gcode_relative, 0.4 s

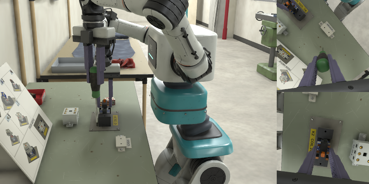R 328 -59 76, 0 0 -100, 100 -3 0, 36. L 356 203 255, 0 1 -100, -82 58 1, 29. Base. Camera 332 1204 538, -11 -94 -31, -99 11 1

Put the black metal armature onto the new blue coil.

T1 G91 G1 X0.1 Y0.3 Z-6.1 A0.0 B0.0 C0.0 S30.6
T2 G91 G1 X0.0 Y0.0 Z0.0 A0.0 B0.0 C0.0 S18.9
